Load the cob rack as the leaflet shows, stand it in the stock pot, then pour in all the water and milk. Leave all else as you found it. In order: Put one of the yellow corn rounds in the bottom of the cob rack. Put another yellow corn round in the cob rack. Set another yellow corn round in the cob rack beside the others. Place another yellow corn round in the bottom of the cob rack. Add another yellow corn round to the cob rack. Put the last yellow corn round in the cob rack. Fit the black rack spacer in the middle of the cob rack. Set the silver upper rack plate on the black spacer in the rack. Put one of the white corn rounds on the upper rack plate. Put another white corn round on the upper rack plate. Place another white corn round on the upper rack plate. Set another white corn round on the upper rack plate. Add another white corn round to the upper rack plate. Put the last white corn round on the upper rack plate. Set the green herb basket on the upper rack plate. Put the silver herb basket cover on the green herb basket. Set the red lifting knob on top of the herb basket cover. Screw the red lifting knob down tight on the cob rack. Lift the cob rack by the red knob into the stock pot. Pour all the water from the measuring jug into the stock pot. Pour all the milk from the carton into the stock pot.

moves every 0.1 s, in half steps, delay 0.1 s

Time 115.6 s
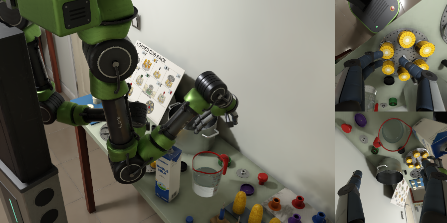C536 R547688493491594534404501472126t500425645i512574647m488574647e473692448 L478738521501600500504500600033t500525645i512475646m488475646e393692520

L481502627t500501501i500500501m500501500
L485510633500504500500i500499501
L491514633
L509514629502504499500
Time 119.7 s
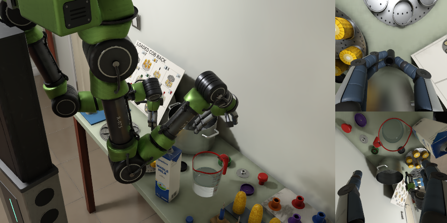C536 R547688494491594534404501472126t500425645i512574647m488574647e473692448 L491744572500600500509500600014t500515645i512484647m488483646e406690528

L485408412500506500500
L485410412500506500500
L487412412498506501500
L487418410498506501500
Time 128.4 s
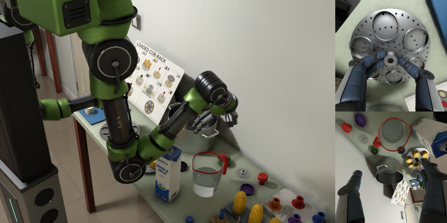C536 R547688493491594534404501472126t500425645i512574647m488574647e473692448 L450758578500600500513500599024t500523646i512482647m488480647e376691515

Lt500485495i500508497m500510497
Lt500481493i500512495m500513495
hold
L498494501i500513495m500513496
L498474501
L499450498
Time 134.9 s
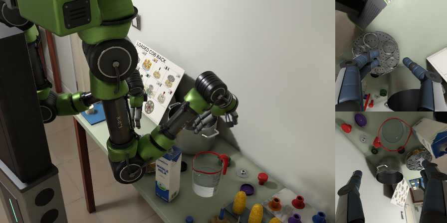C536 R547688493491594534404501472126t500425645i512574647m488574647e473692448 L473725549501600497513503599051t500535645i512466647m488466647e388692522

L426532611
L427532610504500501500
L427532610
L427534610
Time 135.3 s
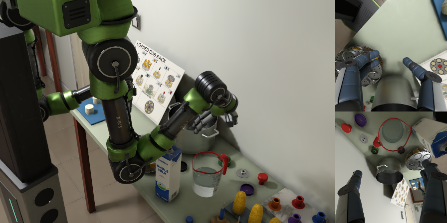C536 R547688493491594534404501472126t500425645i512574647m488574647e473692448 L461731568501600497513502599051t500535645i512466647m488466647e380692519

L426534611
L426534611
L426532611
L428532612504500501500
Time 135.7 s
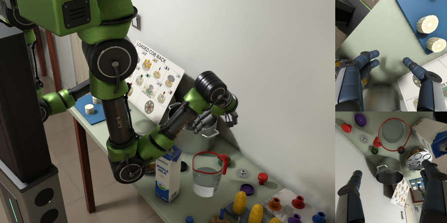C536 R547688493491594534404501472126t500425645i512574647m488574647e473692448 L448737587501600498513502599051t500535645i512466647m488466647e380692516

L431530607
L441526592
L455520571
L473512542
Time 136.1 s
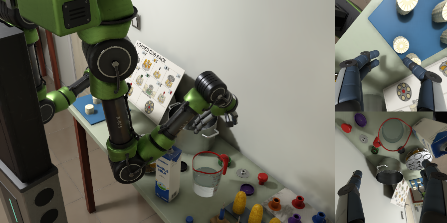C536 R547688494491594534404501472126t500425645i512574647m488574647e473692448 L436742605501600499513501599051t500535645i512466647m488466647e384692518

L487504519
hold
hold
hold
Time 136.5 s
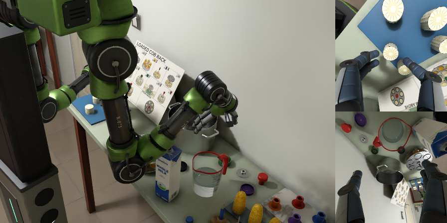C536 R547688494491594534404501472126t500425645i512574647m488574647e473692448 L433744611500600500514500599051t500535645i512466647m488466647e385692520

hold
hold
L499500498
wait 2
L499514496
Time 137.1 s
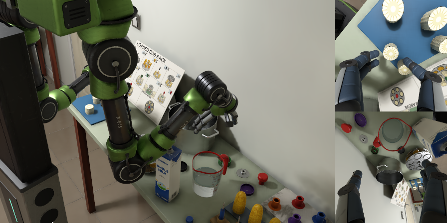C536 R547688494491594534404501472126t500425645i512574647m488574647e473692448 L433744611500600500513500599051t500535645i512466647m488466647e385692520

L497528497
L497542497
L497544499t500496500i500504500m500504500
L497542499t500495500i500505500m500505500
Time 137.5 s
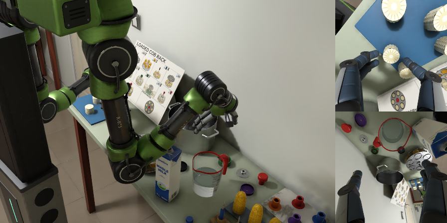C536 R547688494491594534404501472126t500425645i512574647m488574647e473692448 L433749610500600500513500599051t500535645i512466647m488466647e385692520

L498532501i500505500m500505500
L498520501t500496500i500505500m500505500
Lt500496500i500505500m500505500
Lt500496500i500505500m500505500
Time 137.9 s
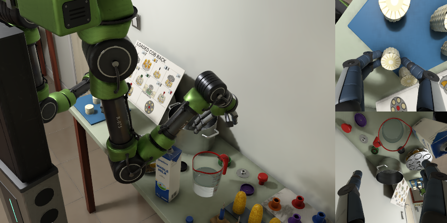C536 R547688494491594534404501472126t500425645i512574647m488574647e473692448 L433754611500600500513500599040t500529645i512472647m488472647e385692520

Lt500501500i500505500m500501500
Lt500498500i500502500m500502500
L499496496t500493498i500505498m500506498
L501480491t500487497i500507498m500509498
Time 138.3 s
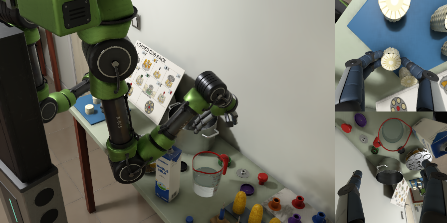C536 R547688493491594534404501472126t500425645i512574647m488574647e473692448 L433754611500600500513500599037t500529645i512475647m488473647e385692520

L507462481t500490498i500506498m500507498
L523454451i500507498m500507498
L535456418m500508498
L546462393
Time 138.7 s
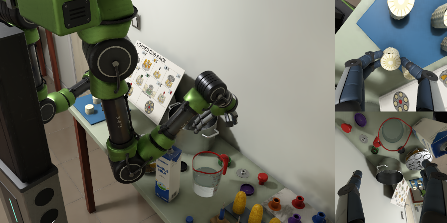C536 R547688494491594534404501472126t500425645i512574647m488574647e473692448 L435749606500600500513500599035t500527645i512475647m488474647e384692518

L550466384t500490497i500508498m500509498
L552470383t500488497i500509498m500510498
L554470383t500487496i500510497m500511497
L552470383
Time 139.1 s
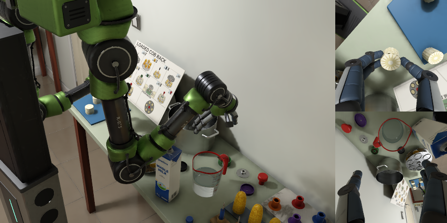C536 R547688493491594534404501472126t500425645i512574647m488574647e473692448 L444743587500600501513499599035t500527645i512475647m488474647e377691513

L554470383
L552470383
L554470383
L553470381498500501500
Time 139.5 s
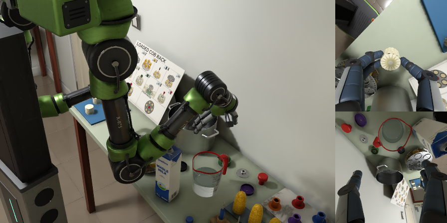C536 R547688494491594534404501472126t500425645i512574647m488574647e473692448 L453738567500600501513499599035t500527645i512475646m488474647e372691515

L553468381
L553468381
L554470383
L554472383
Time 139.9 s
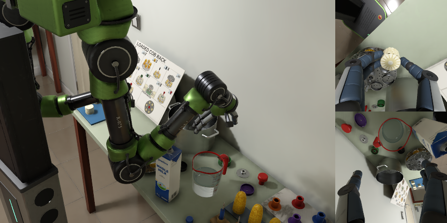C536 R547688494491594534404501472126t500425645i512574647m488574647e473692448 L463733547500600501513499599035t500527645i512475646m488474647e375691520

L553474381
L553486381
L552498385
L543510403
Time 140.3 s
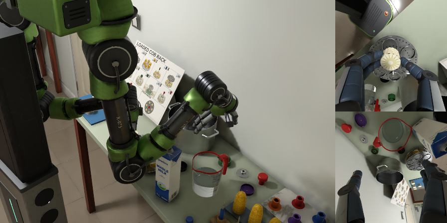C536 R547688493491594534404501472126t500425645i512574647m488574647e473692448 L472729527500600501513499599035t500527645i512475646m488474647e385692521

L532512427
L516510457
L507504481
hold
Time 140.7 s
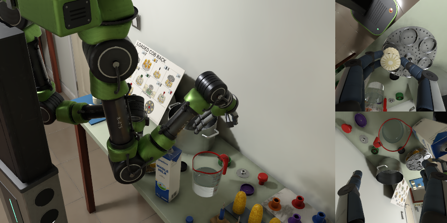C536 R547688493491594534404501472126t500425645i512574647m488574647e473692448 L478731516500600501513499599035t500527645i512475646m488474647e393692519

hold
hold
hold
hold
L499512503
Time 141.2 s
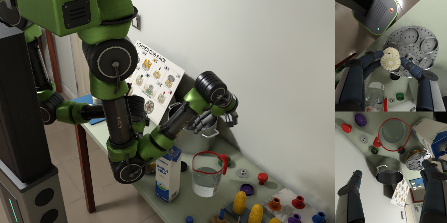C536 R547688493491594534404501472126t500425645i512574647m488574647e473692448 L478731515500600500513500599035t500527645i512475646m488474647e393692519

L497528503
L497538503
L496540501
L496534501
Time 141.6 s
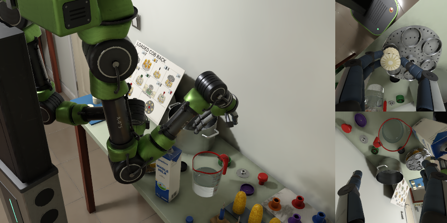C536 R547688493491594534404501472126t500425645i512574647m488574647e473692448 L478736516500600500513500599035t500527645i512475646m488474647e393692519

L496528501t500491498i500507498m500508498
L498518501t500497499i500503499m500503499
L497510499t500501500i500499500m500499500
Lt500502500i500498500m500498500
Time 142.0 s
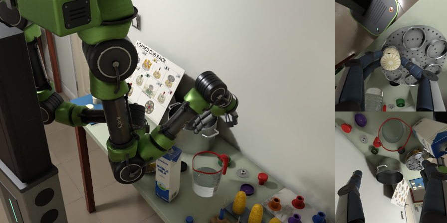C536 R547688493491594534404501472126t500425645i512574647m488574647e473692448 L478741516500600500513500599036t500528645i512475646m488473647e392692520

L497496499t500503500i500497500m500497500
L498476501t500504500i500496500m500496500
L497452503i500496500m500496500
L493422513t500504500i500494500m500496500
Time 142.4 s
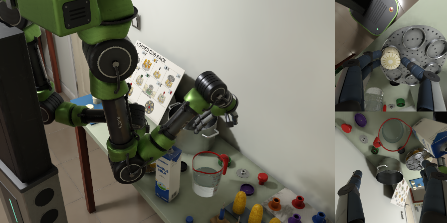C536 R547688493491594534404501472126t500425645i512574647m488574647e473692448 L478739516500600500513500599044t500531645i512471647m488470647e392692520

L488408529m500497500
L478430563500496500500i500497500
L470468597500494500500
L464502620500492500500
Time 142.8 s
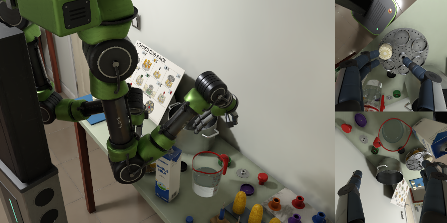C536 R547688493491594534404501472126t500425645i512574647m488574647e473692448 L476726522500600500512500599050t500534645i512466647m488467647e392692520

L462516627500492500500
L462522627502492499500
L462524627502494499500
L462524627502494499500
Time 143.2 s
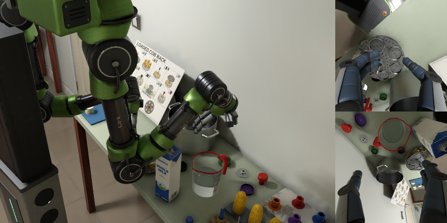C536 R547688494491594534404501472126t500425645i512574647m488574647e473692448 L470729544500600499508501600051t500534645i512466647m488466647e385692521

L461524625502494499500
L461524625502492499500
L464524626502492499500
L464526628502492499500
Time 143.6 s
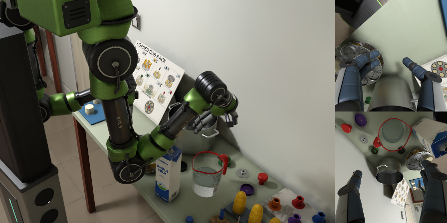C536 R547688493491594534404501472126t500425645i512574647m488574647e473692448 L463733565500600499504501600051t500534645i512466647m488466647e382692520

L464526626502492499500
L464524626502492499500
L464524626502494499500
L464522628503494501500
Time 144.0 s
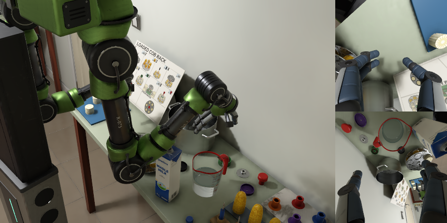C536 R547688494491594534404501472126t500425645i512574647m488574647e473692448 L457737587500600499499501600051t500534645i512466647m488466647e386692521

L462524627503494501500
L464524626502492499500
L465522622502492499500
L471518603502494499500
